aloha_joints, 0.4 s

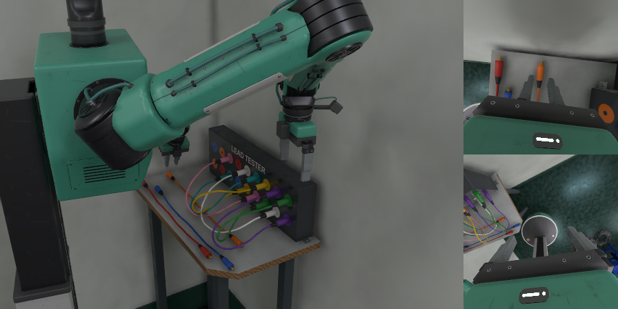R joints 124 26 -128 117 -69 59 -106, 489 -107 1221, 0 0 -100, 0 -100 0, 110. L joints -11 28 28 90 6 -87 74, 336 694 882, -8 40 -91, 99 15 -2, 30. Torso joints 859. Base. Camera 20 -1059 1738, 28 86 -42, 95 -31 0
[-0.200, 0.485, 0.496, 1.578, 0.110, -1.519, 1.290, 0.27, 2.166, 0.458, -2.242, 2.036, -1.208, 1.032, -1.847, 1.00, 0.859, 0.000, 0.000, 0.000]

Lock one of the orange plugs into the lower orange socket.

[-0.176, 0.489, 0.511, 1.508, 0.089, -1.475, 1.314, 0.27, 2.166, 0.459, -2.242, 2.037, -1.209, 1.032, -1.847, 1.00, 0.859, 0.000, 0.000, 0.000]
